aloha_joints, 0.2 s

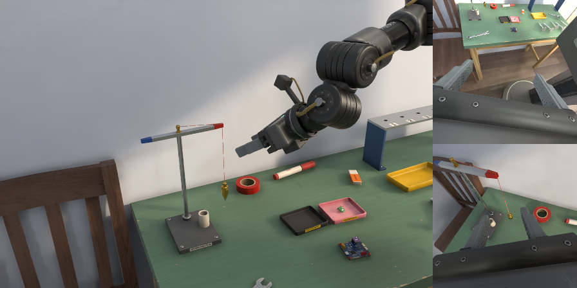R joints 65 102 -79 129 -50 -56 -32, 390 -662 201, 58 -59 -56, -72 -70 0, 55. L joints 82 35 -53 123 -65 24 -94, 405 35 356, -18 -80 -58, -97 25 -3, 110. Torso joints 713. Camera 597 95 599, -16 -88 -45, -98 20 -5
[1.436, 0.616, -0.917, 2.144, -1.139, 0.413, -1.648, 1.00, 1.134, 1.781, -1.374, 2.247, -0.873, -0.974, -0.563, 0.50, 0.713]

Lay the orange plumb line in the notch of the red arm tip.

done
